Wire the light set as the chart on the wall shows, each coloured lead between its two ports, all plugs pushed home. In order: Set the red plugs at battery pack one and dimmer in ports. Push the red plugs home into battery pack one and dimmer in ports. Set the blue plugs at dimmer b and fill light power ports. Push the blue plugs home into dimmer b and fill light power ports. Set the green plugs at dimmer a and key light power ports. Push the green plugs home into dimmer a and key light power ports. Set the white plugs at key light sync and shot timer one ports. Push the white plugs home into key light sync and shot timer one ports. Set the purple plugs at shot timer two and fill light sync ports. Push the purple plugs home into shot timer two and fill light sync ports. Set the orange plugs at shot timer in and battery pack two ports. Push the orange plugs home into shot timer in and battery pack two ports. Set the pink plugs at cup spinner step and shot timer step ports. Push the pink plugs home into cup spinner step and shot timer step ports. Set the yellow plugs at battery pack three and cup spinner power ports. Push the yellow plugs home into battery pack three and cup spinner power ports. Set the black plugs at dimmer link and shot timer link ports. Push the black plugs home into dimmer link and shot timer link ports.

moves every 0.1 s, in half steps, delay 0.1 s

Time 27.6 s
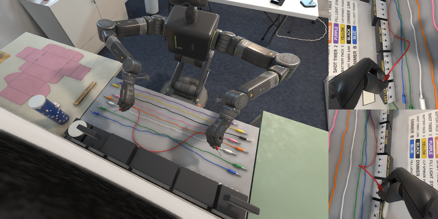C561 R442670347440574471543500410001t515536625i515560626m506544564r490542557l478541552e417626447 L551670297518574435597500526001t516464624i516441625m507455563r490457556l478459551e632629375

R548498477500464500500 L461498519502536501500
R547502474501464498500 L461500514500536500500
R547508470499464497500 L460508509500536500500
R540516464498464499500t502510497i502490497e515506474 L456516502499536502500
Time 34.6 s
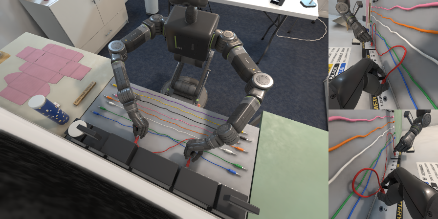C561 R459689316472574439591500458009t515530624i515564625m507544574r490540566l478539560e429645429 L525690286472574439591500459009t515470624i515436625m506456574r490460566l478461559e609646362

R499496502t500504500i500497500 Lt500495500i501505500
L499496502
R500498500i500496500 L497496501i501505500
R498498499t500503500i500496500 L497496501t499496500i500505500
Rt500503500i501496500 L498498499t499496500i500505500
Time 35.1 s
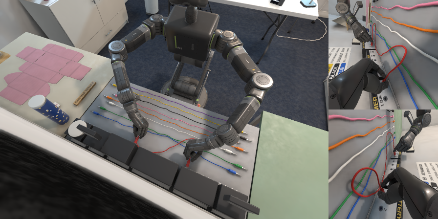C561 R459689316472574439591500458003t515534624i516560625m507544574r490540566l478539560e430645428 L525689286472574439591500459001t515465624i516441626m506456574r490460566l478461559e609646362

R497498501t500503500i501496500 L498496499t500496500i500505500
R496498498t500503500i501496500 L496496498t500499500i500501500
R495498493t500503500i500496500 L495496493t501496498i501506498m500500499r500500499
R492498489t500502499i500498499 L493498487t501491496i502510496m500500497r500500497l501500498
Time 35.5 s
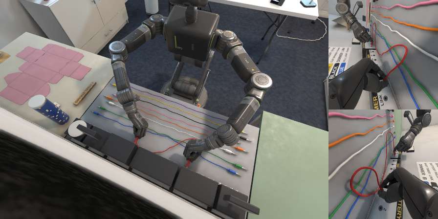C561 R459689315472574439591500458000t516537624i517556626m507544574r490540566l478539560e431645427 L524689285472574439591500459000t516463625i516444626m506456574r490460566l478461559e607646362

R489498486t499506498i500495498m500500498r500500498l501501498 L490498484t500485494i502514494
R486500479m500500497r500500497 L489498478t500485495i502514494m500500497r500500497l501499497
R483500476m500500497r500500497l501500497 L488498476m500500497r500500497
R480498474m500500497r500501497l500500498 L489500477m500500497r500500497l501500498
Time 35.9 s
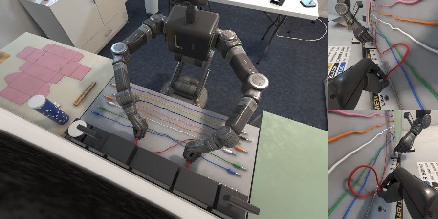C561 R459689313473575440591500459000t518536624i516554625m507544571r490540563l479540557e434647425 L523689283472575440591500458000t517462624i516446625m506456570r490460562l479460556e602647361

R478500473 L489500477m500500497r500500497l500500498
R484500478t499506498i501496498m500500498l500501498 L492498476
R480500477t497507498 L489498472i502513495m500500497r500499497l500500498
R480502477 L490500470t498489497i501509497m500500497l500499498
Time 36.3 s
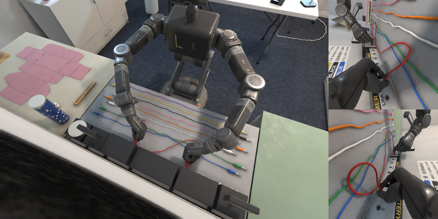C561 R458689311473575440591500459000t521535624i517555624m507544569r490541561l479540555e437648423 L522689282472575441591500458000t519463624i516447625m506456567r490460559l479460554e599648360

Lt497492498i501505499r500499499
R491508491 L496500478m500500501r500498501l500499500
R494508499 L498500486
R496506503 L500502491i500506498m500500502r500500502l500501502e511492501
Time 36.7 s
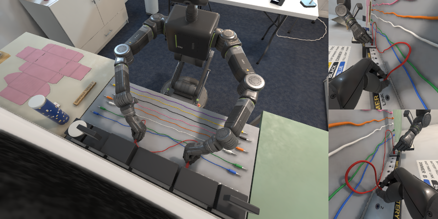C561 R457688311472574439591500458000t523536624i516557625m507544568r490541561l479540555e436648423 L522689282472575440591500458000t519463625i517446625m506456566r490458559l478459553e600648360

R497506505 L500500496
Lt498491497i501508497
R496504503t496505499i501492498
Lt499489496i501510496m500500499r499499499l501499499
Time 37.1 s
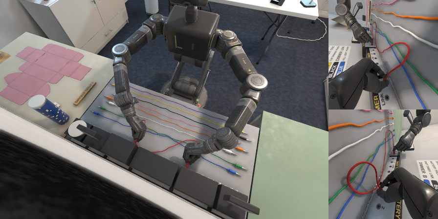C561 R457689311472574439591500458000t521537624i516558625m507544568r490541561l479540555e434648424 L523689282472575440591500458000t518463624i517446625m506456567r490459560l478460554e602646360

hold
Rt498504499i501494498 L498498495t499488496i501512496m500500498r500500498
R498502508t499502499i500498499 L502498501t499493497i501506497m500500501r500501500l500500501
R503498517t500499500i500501500 L504494509t498502499i499497499m500502504r500500502l501501504
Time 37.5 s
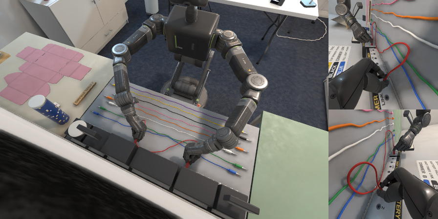C561 R457689312472574439591500458000t520537624i516559626m507544568r490541561l479540555e434647425 L523689282472574439591500458000t517462624i517445625m507456566r490459559l479459554e603646361

R507480526i500501500e478476516 L509480518t498508500i498490500m500502505r500501507l500501504
R507458535500502500500t501497500i500502500 L512462529t499509501i499490501m500502504l500500503
R498440553500510500500t498493500i499507500m500500502r500500502l500500502 L512444542498494499500i499492501m500500502r500501503l500500502
R481440569500518500500t496493500m500499503r500499503l500499503 L510438552499486497500i500497500m500500502r500500501
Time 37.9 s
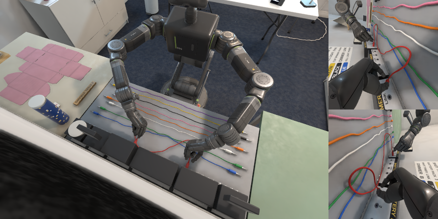C561 R458682319470574440589500455004t520533624i516561625m507544569r490541561l478540555e427639431 L525683287473574438592500460009t515471624i515435626m507458571r490460565l478460558e611642363

R458450578500528500500t496495500m500499504r500499503 L502446557501478498500r500500501e540446518
R444466579501534498500t497498500m500500502r500500502l501499502 L498460557502470501500m500499502l500501501e531442518
R438474578501538498500t498499500m499500502r500500502 L496472556502466501500e522440518
R439480577501538498500l500500501 L494478555500466500500e513440518
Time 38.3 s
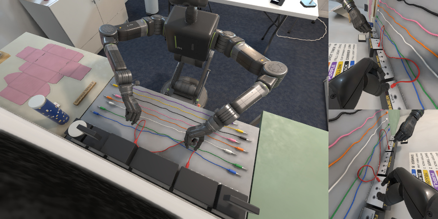C561 R447674335457574448577500436010t516529624i515565625m507543573r490540565l479539558e417628446 L526674299487574434598499480011t515472625i515434625m507457574r490460566l478461559e619629367

R438484578500538500500m500500502l500500501e483486534 L494482555500468500500i500501500e502446514
R437482580500538500500e472490564 L494480555502468501500e498458513
R436486582500538500500 L497486555502466501500e495472506
R435486579500538500500 L494484551500466500500e490480502
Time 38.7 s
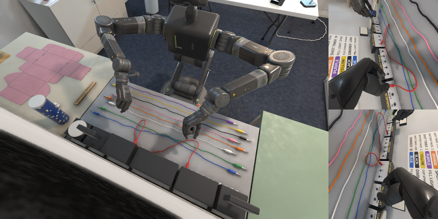C561 R432671353444574462556500417011t516528624i515566625m507543574r490540566l479539559e410625460 L525671310503574433600500503011t515472625i515435625m507457574r490460566l478461559e620620370

R439484577501538498500 L495482549500466500500e481484497
R441482573501538498500 L496482547500468500500e479484496
R449484566502532501500 L497484541499474502500e477482497
R457486554502526501500 L497486532500478500500
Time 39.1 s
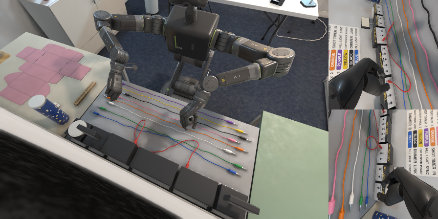C561 R419668369437574478532499405011t516528624i515566625m507543574r490540566l479539559e407625472 L525667320517574435597500526011t515472625i515435625m507457574r490460566l478461559e616616370

R468488540500520500500 L499488524502484501500
R479492528500514500500 L500492518502490501500
R491494513 L502496510500494500500
hold
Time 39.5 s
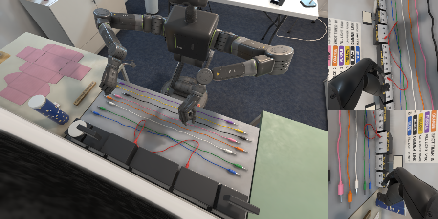C561 R413666375435575485522499402011t516528624i515566625m507543574r490540566l479539559e406625477 L525666324523574437594500534011t515472625i515435625m507457574r490460566l478461559e614614370

hold
R501498503
R501498503
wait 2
R503500499
R503500499500502500500
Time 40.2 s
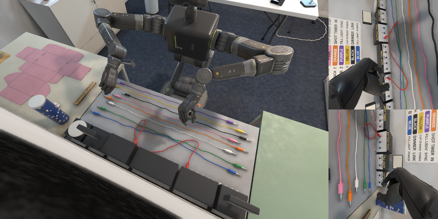C561 R413666375435575485522500402011t516528624i515566625m507543574r490540566l479539559e406626477 L525666324523574437594500534011t515472625i515435625m507457574r490460566l478461559e614614370

R502498501
L502498501
hold
B501503501
B503513505
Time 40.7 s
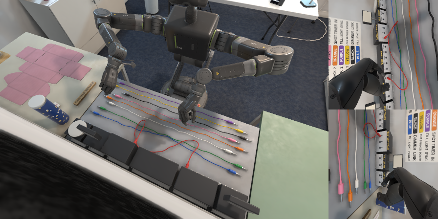C561 R413666375435575486521500402011t516528624i515566625m507543574r490540566l479539559e406625476 L525666324523574437594500534011t515472625i515435625m507457574r490460566l478461559e614614369

B507526510
B511539514
B513549517
B514555520
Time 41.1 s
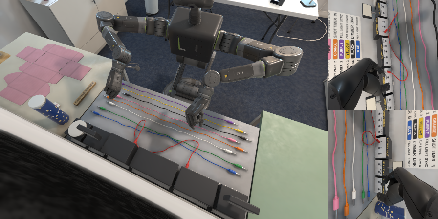C561 R427666362436575484524499403011t516528624i515566625m507543574r490540566l479539559e419625459 L540666315525574438593500537011t515472625i515435625m507457574r490460566l478461559e631615362

B515558521
B514557520
B513553519
B511545517
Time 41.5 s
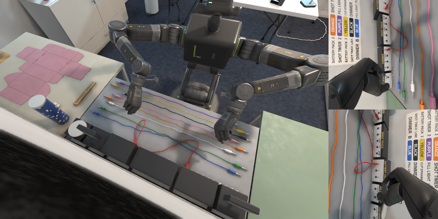C561 R456666338436575480530500405011t516528624i515566625m507543574r490540566l479539559e440625436 L571666298529575440590500543011t515472625i515435625m507457574r490460566l478461559e658614351

B509535513
B506521508
B503508503
hold
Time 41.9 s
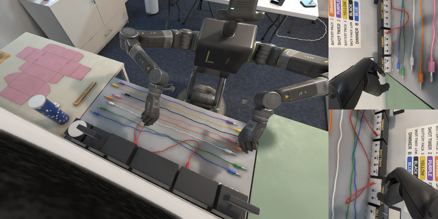C561 R472666326437574478533500406011t516528624i515566625m507543574r490540566l479539559e450626426 L589666290530575441589500546011t515472625i515435625m507457574r490460566l478461559e670614347

hold
hold
hold
hold
